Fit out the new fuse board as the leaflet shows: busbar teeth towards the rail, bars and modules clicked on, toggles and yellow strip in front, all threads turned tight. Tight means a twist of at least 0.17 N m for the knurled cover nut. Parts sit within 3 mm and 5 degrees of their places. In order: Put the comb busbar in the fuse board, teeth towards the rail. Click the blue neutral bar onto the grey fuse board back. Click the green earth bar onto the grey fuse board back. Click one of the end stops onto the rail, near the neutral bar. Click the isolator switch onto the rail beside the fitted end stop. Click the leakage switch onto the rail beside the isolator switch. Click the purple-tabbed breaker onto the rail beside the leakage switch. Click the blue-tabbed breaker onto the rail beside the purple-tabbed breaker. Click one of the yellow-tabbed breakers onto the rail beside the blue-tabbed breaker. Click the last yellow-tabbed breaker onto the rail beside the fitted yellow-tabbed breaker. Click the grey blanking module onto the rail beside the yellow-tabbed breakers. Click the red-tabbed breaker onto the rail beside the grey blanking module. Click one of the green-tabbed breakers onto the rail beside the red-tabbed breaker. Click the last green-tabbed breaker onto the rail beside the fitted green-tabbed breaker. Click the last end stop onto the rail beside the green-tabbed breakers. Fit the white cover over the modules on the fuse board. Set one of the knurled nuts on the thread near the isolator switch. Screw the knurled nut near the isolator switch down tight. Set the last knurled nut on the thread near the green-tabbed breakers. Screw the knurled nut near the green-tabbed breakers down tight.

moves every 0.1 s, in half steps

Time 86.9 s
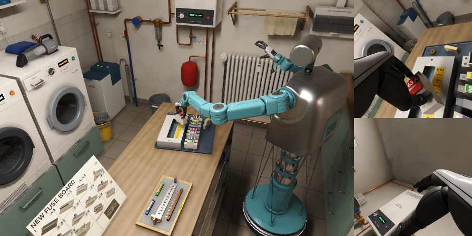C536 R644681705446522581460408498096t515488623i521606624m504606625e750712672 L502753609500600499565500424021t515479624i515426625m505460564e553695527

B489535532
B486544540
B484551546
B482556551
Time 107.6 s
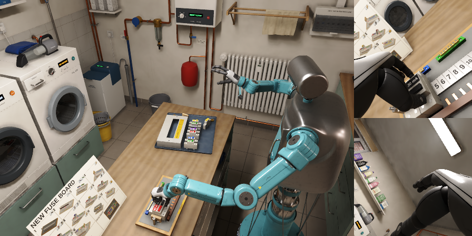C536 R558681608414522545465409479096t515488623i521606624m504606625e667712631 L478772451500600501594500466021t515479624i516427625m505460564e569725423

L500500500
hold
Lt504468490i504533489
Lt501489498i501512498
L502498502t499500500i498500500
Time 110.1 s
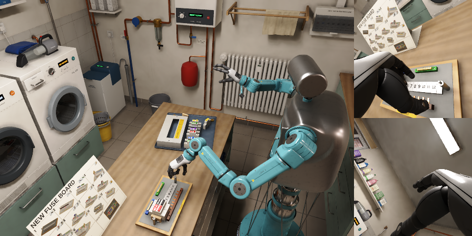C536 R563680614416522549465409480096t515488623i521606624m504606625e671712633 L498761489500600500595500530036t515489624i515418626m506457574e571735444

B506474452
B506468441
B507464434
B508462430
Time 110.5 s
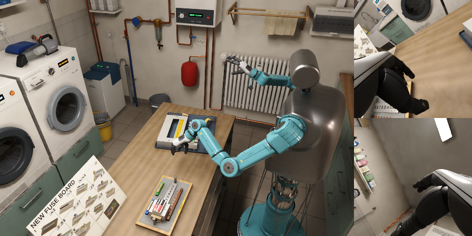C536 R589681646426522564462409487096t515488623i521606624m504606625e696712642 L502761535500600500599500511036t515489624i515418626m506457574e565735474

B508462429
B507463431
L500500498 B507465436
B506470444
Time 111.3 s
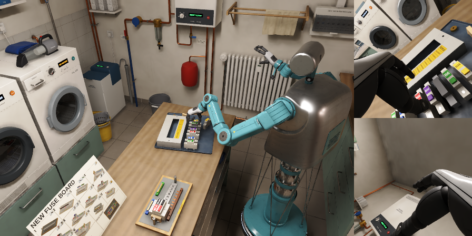C536 R639681682447522582460409499096t515488623i521606624m504606625e745712648 L524761601499600500598501482036t515489624i515418626m506457574e568735529

hold
hold
hold
hold
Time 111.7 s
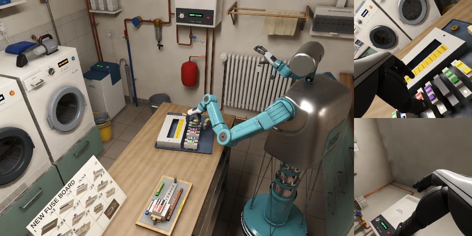C536 R638681682447522582460409499096t515488623i521606624m504606625e744712647 L523761600500600500598500483036t515489624i515418626m506457574e568735528

L504536504500502500500i500499500
L507570507
L508574505
L504554502
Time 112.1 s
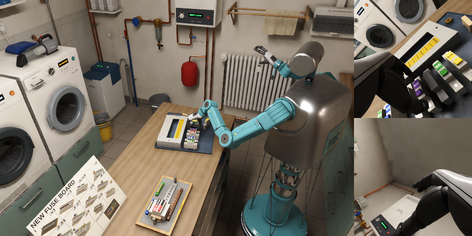C536 R638681682447522582460409499096t515488623i521606624m504606625e744712647 L524773601500600500598500482037t515489624i515417626m506457574e571738528

L500530498
hold
hold
hold
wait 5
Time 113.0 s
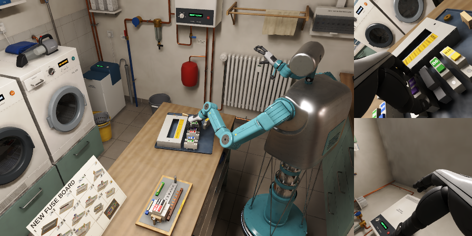C536 R639681682447522582460409499096t515488623i521606624m504606625e744712647 L524775601500600500598500482037t515489624i515417626m506457574e572739527

L498500498500502498500t500495500i500504500
hold
L498500498i500504500
L500500500498500500500t500496500i500505500
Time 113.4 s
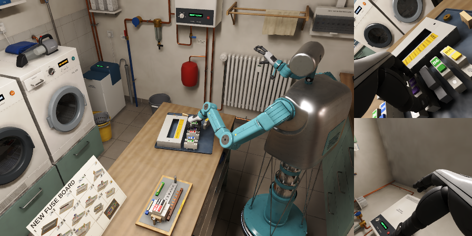C536 R638681682447522582460409499096t515488623i521606624m504606625e744712647 L524775600501600500598500481030t515484624i515421626m506457574e572739527

L500500500t500496500i500505500
Li500506500
Lt500496500i500503500
Lt501493499i501509498
Lt502475494i503526493m500500497
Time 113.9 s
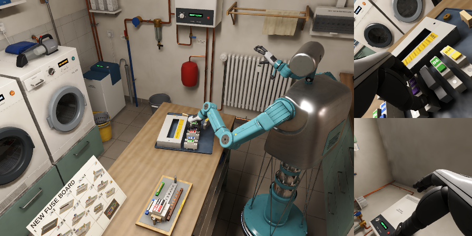C536 R639681682447522582460409499096t515488623i521606624m504606625e744712647 L524775601501600499598499481026t515482624i515425626m506457574e572739527

Lt504460486i506540484
Lt505456482i507543481m499505493
Lm499503492
hold
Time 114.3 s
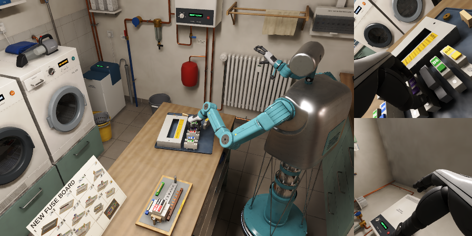C536 R638681682447522582460409499096t515488623i521606624m504606625e744712647 L524776600501600499598499481021t515480624i514427625m506460568e572739527

hold
hold
hold
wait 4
L500472500
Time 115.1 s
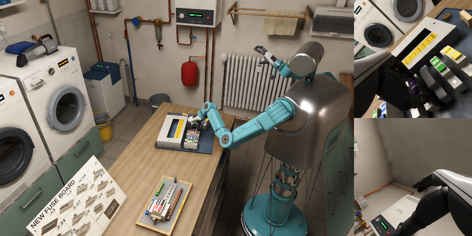C536 R638681682447522582460409499096t515488623i521606624m504606625e744712647 L524776600501600499598499481021t515479624i514427625m505460564e572739527

L500440500
L500412500
L496404496
L483414476e469470493
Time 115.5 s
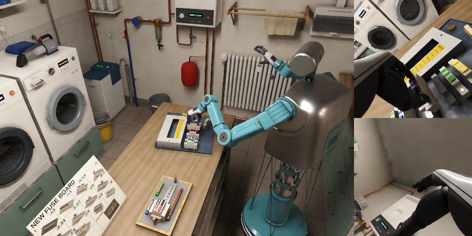C536 R639681682447522582460409499096t515488623i521606624m504606625e744712647 L524759600500600500598500481021t515479624i514427625m505460564e568735529

L469434452500502500500
L452460426
L440480409500504500500
L437490399
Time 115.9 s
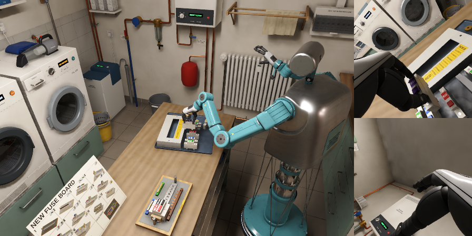C536 R638681682447522582460409499096t515488623i521606624m504606625e745712647 L514750586500600500598500479021t515479624i514427625m505460564e562731518

L439492397500504500500
L443494395500504500500
L445496393500504500500
L447496392
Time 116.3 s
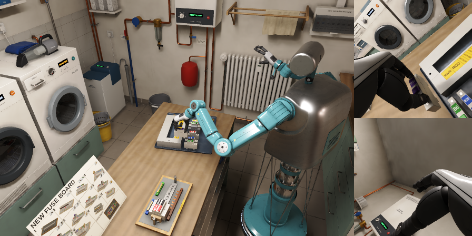C536 R638681682447522582460409499096t515488623i521606624m504606625e745712647 L501748563500600500597500476021t515479624i514427625m505460564e560728499

L452498390500504500500
L456498389
L458498387498504500500
L462498385498504500500
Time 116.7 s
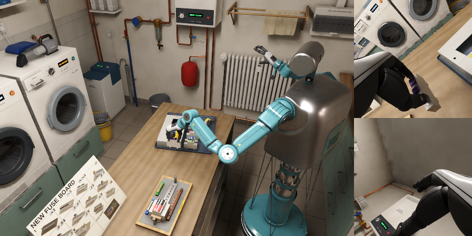C536 R638681682447522582460409499096t515488623i521606624m504606625e745712647 L491748539501600500596499473021t515479624i514427625m505460564e562724482

L466500386
L470500384500504502500
L472502384
L475502383500504500500
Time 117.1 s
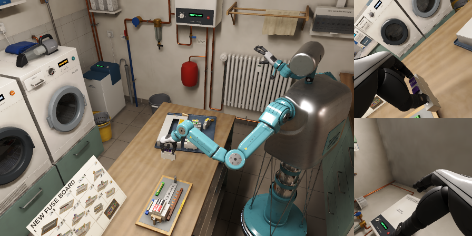C536 R639681682447522582460409499096t515488623i521606624m504606625e745712647 L485748514500600500596500471021t515479624i514427625m505460564e567721471

L479502381
L485502380498504500500
L489504382
L493504383498504500500
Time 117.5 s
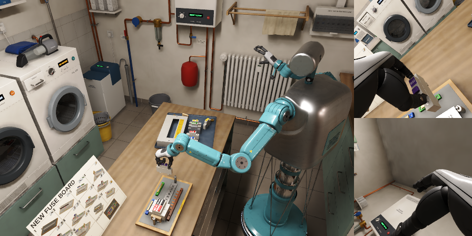C536 R639681682447522582460409499096t515488623i521606624m504606625e745712647 L481749489500600500595500468021t515479624i514427625m505460564e570720465

L495506383
L498506389500504500500
L501506400
L503504420498502502500
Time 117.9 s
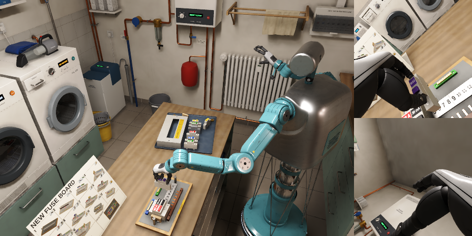C536 R638681682447522582460409499096t515488623i521606624m504606625e745712647 L480750465500600501594500465021t515479624i514427625m505460564e571716462

L504502442
L503502468
hold
hold
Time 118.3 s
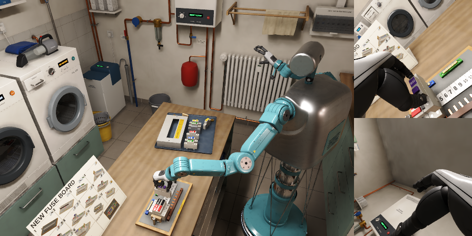C536 R639681682447522582460409499096t515488623i521606624m504606625e745712647 L481751457499600500594501465021t515479624i514427625m505460564e571714461

hold
L498522504498504498500
L497548506498508496500
L498566504
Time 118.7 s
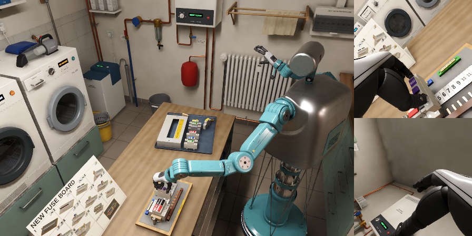C536 R639681682447522582460409499096t515488623i521606624m504606625e744712647 L480756457501600499592499462021t515479624i514427625m505460564e570715462

L500570502
L502558500500502500500
L500538500
L500518500
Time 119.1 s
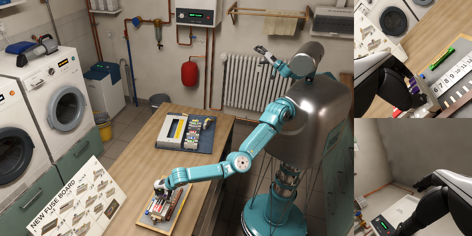C536 R638681682447522582460409499096t515488623i521606624m504606625e744712647 L480768458502600499592498460021t515479624i514427625m505460564e569717465

hold
hold
L500500500
hold
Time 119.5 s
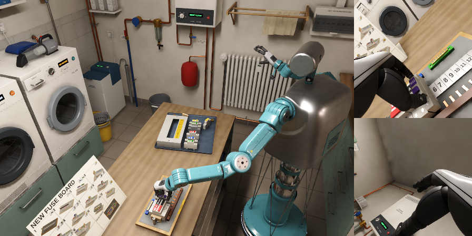C536 R639681682447522582460409499096t515488623i521606624m504606625e744712647 L480769458501600499592498460021t515479624i514427625m505460564e569718465

L498502496502498500500
L499504494
L498508496
L498512500
